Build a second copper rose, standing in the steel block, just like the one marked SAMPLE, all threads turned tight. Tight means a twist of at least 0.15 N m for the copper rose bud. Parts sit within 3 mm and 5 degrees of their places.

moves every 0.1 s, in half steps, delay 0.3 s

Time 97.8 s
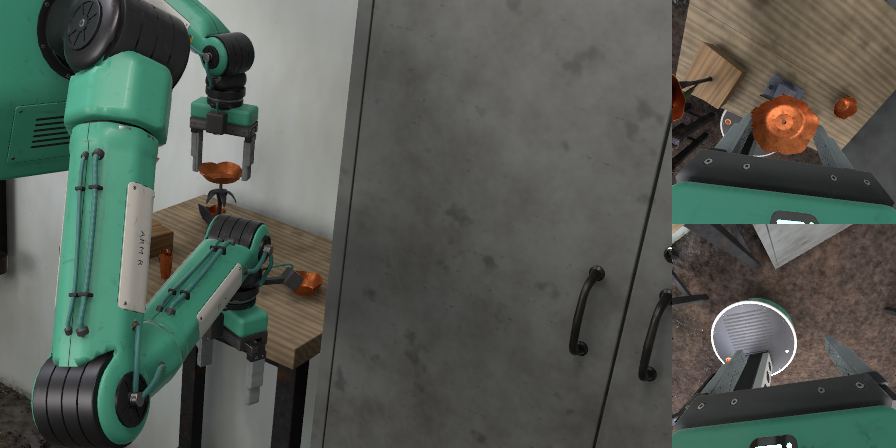C522 R485698569500600500563499422110e454653482 L468661683500600501596500472083e398571734

L497510499
L499510498
L499510498e506502498
L499508498e506500498
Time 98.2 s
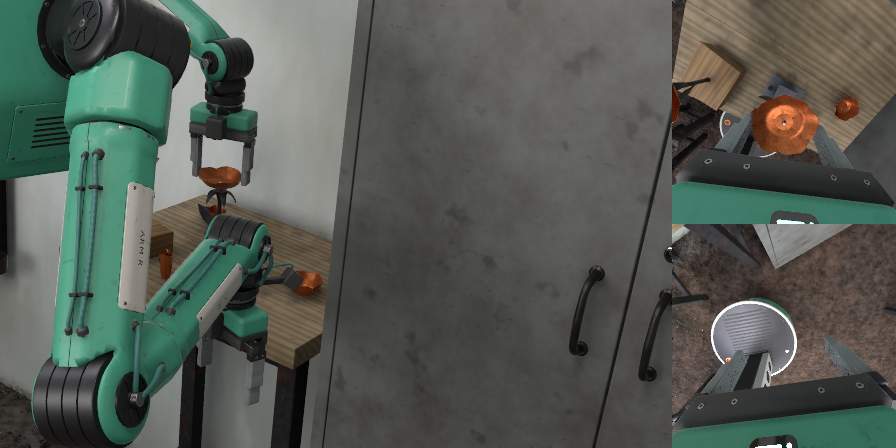C522 R485698569500600500563499422110e454653482 L468663683500600501596500472083e399573734

hold
hold
hold
hold
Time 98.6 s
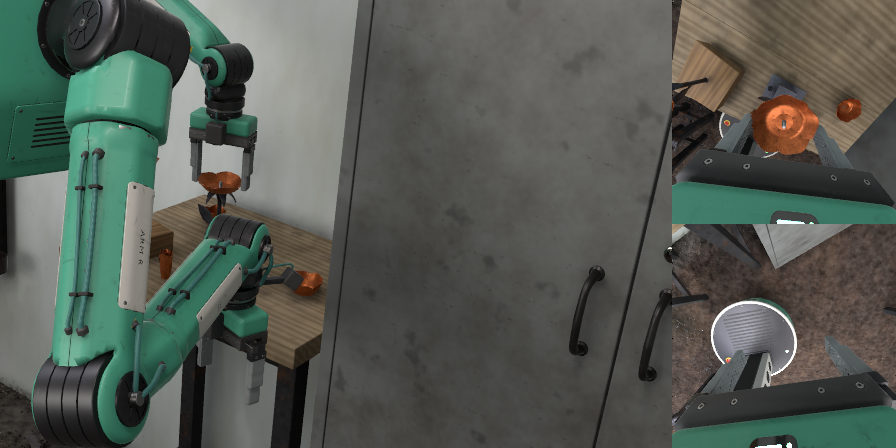C522 R485698569500600500563499422110e454653482 L468665683500600501596500472083e399573733

hold
hold
L499500498
hold
hold
L498500501500500500512
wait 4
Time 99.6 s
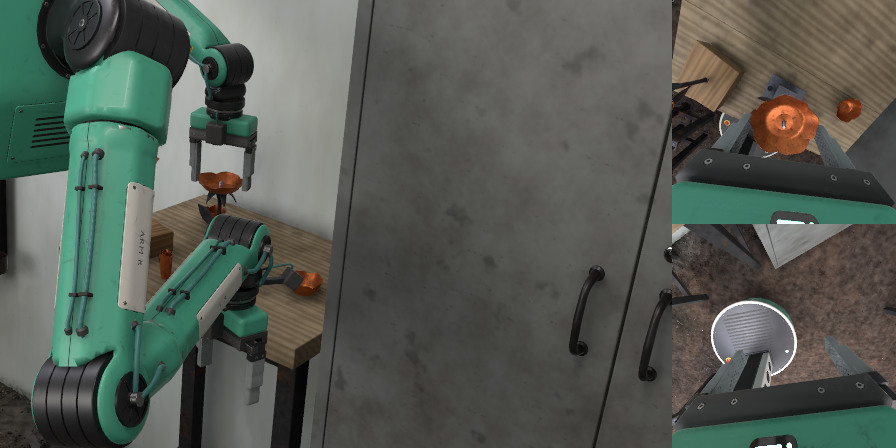C522 R485698569500600500563499422110e454653482 L468666683500600501596500472095e399573733

L498492497
L499486498
L506468501
L515450504
L543448509
